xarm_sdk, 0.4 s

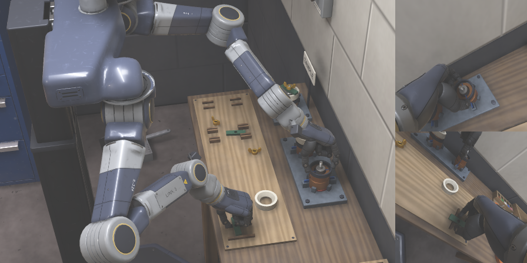R 315 -232 26, 0 0 -100, 100 3 0, 14, tips 15 26 124, 15 67 126, 6 43 75, -10 40 66, -22 39 59. L 568 -121 75, 3 -20 -98, -100 0 -3, 36, tips 14 -11 124, 14 -80 125, 7 -45 62, -10 -43 56, -22 -42 51. Base. Camera 112 -1357 1299, 8 76 -64, 99 -14 -5
right.set_servo_cartesian([315.1, -232.4, 25.5, 180.0, 0.0, 91.9])
right.set_gripper_position(123)
right.move_thumb(14.8, 26.3, 123.9)
right.move_index(14.9, 67.1, 125.7)
right.move_middle(6.4, 43.2, 74.7)
right.move_ring(-9.9, 39.8, 66.3)
right.move_little(-21.7, 39.0, 59.5)
left.set_servo_cartesian([567.8, -121.4, 75.3, -178.4, -11.6, -90.2])
left.set_gripper_position(322)
left.move_thumb(14.2, -11.4, 124.1)
left.move_index(14.5, -80.0, 125.3)
left.move_middle(6.6, -45.5, 62.4)
left.move_ring(-10.4, -43.2, 56.0)
left.move_little(-22.0, -41.8, 50.6)
base.move(0.0, 0.0, 0.0)

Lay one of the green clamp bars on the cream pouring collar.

right.set_servo_cartesian([315.1, -233.3, 18.8, 179.9, -0.1, 91.9])
right.set_gripper_position(0)
right.move_thumb(14.8, 36.4, 124.5)
right.move_index(16.0, 58.1, 125.4)
right.move_middle(6.3, 43.7, 74.5)
right.move_ring(-9.9, 40.4, 66.2)
right.move_little(-20.9, 39.0, 59.5)
left.set_servo_cartesian([567.7, -121.2, 59.2, -178.5, -11.6, -90.2])
left.set_gripper_position(187)
left.move_thumb(14.8, -26.5, 122.3)
left.move_index(16.0, -64.7, 123.2)
left.move_middle(6.6, -45.5, 62.3)
left.move_ring(-10.5, -43.4, 55.9)
left.move_little(-21.6, -41.8, 50.5)
base.move(0.0, -0.1, 0.0)
